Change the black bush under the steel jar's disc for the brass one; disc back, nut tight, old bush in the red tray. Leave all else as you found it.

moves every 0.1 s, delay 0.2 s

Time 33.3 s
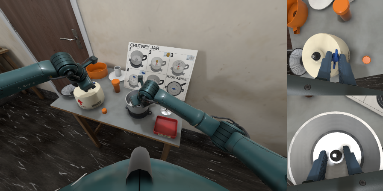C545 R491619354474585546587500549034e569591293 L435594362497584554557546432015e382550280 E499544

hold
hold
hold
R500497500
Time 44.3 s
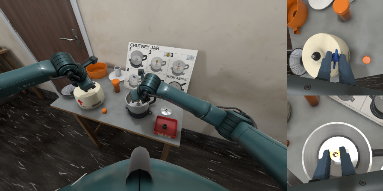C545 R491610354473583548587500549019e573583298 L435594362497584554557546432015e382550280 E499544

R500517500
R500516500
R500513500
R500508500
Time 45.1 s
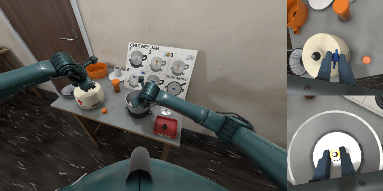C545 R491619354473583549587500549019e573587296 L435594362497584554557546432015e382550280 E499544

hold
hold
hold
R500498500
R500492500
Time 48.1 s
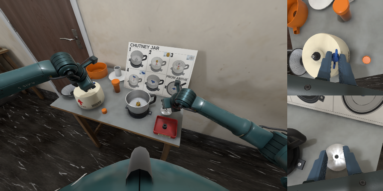C545 R532624354488582555598501521032e600587280 L435594362497584554557546432015e382550280 E499544

R500513500
R500508500
R500503500
hold
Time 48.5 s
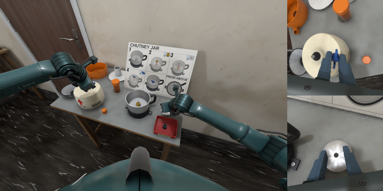C545 R531630354488582556598501521032e599589279 L435594362497584554557546432015e382550280 E499544

R500500500500500499468
hold
R500500500500500500500
hold
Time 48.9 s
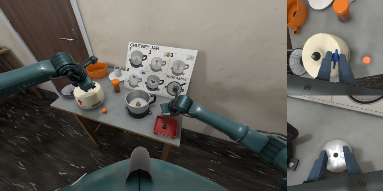C545 R531631354488582556598500521024e599589279 L435594362497584554557546432015e382550280 E499544

hold
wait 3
R500493500
R500484500
R500471500
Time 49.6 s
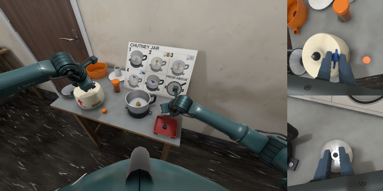C545 R531630354488582556598500521017e599589279 L435594362497584554557546432015e382550280 E499544

R500461500
R500451500
R497447500
R484455501500497500500
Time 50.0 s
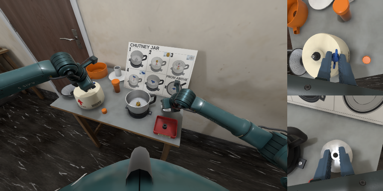C545 R532617354488582556598500521017e600584283 L435594362497584554557546432015e382550280 E499544

R468468501500493500500
R454483501500490500500
R446494501500488500500
R441500500500488500500
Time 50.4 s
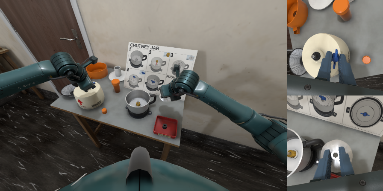C545 R523601354485582555596500527017e592581292 L435594362497584554557546432015e382550280 E499544

R442502501500488500500
R449508501501489500500
R459517500501491500500
R477522500500494500500
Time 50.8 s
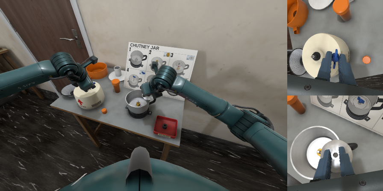C545 R499601354476582551590500543017e576581299 L435594362497584554557546432015e383550280 E499544

R492521500
R500513500
R501506499
hold
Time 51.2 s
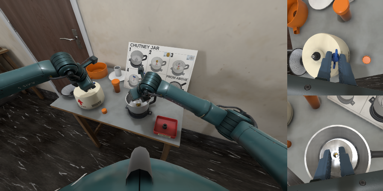C545 R491609354472582549587500549017e573583298 L435594362497584554557546432015e382550280 E499544

hold
R500501500
R500503501501501500500
R500505500
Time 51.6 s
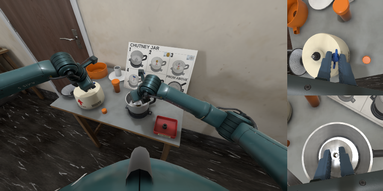C545 R491610354472582549587500549017e573584298 L435594362497584554557546432015e382550280 E499544

R500507500
R501510500
R501511500
R500510500
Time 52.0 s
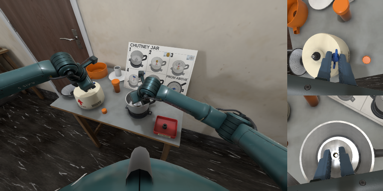C545 R491613354473582550587499549017e573585297 L435594362497584554557546432015e382550280 E499544

R500507500
hold
hold
R500502500499500500515 L500501501501481488500
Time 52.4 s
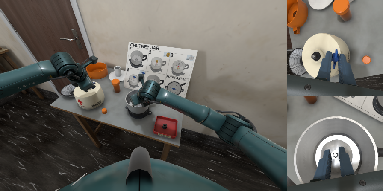C545 R491615354472582551587499549017e573586296 L435594362497584554557546432015e382550280 E499544

R500501500 L500500500502462476500
R500494500 L500500500502454470500
R500485499 L500500500502454469500
R501472500 L500501500502453469500
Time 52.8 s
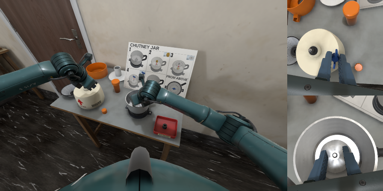C545 R491615354472582550587500549032e573586296 L435594362497584554590526465015e383553280 E499544

R504465499 L500500500502453469500
R517468495 L500500500502453470500e502508500
R533475490500500500538 L501500500501456472500
R544484487 L508501499499470481500
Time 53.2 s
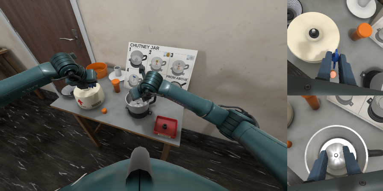C545 R496601353472582550587500549033e576581299 L435594362496584554590479538015e384557280 E499544

R547490486 L518502498496485491500
R548494485 L532504495491492497500
R549495485 L543505494488491497500
R550495485 L550505493486489496500
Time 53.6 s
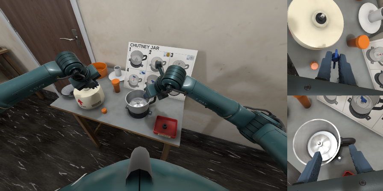C545 R513597347472582551587499549065e593579293 L442595361496587548576471559015e389560285 E499544

R550494485 L551505492486489496500
R548494485 L552505492486490496500
R545494487 L552505492486490496500
R535496490 L552505492485489496500
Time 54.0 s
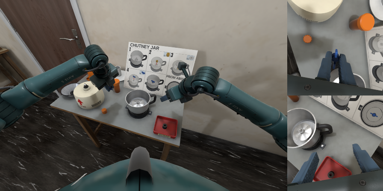C545 R533594341472582550587499549070e611575280 L463597358495596529564481574015e407561298 E499544

R523497493 L551505492486489495500
R511499497 L547506492486489495500
L541510493487490496500
R500500500 L529518496492494498500
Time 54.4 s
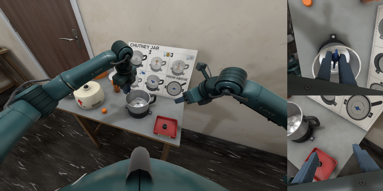C545 R544593338472582550587499549070e620570272 L486600354498600505549496587015e427562305 E499544

R499500500500500501500 L517526498497498499500
L507526499
R500500500 L502521500
L500512500
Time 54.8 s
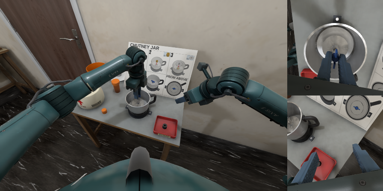C545 R544593338472582550587500549070e620570271 L493609353500600500545500589015e436565306 E499544

hold
hold
hold
L500502501
L500505501
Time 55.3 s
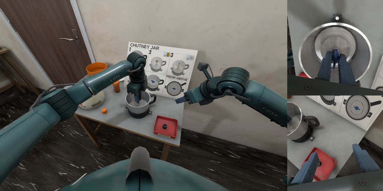C545 R544593338472582550587500549070e620570271 L493612353500600500545500589015e436566305 E499544

L500507500
L500507500500503500500
L500505500500523500500
L500502500500544500500
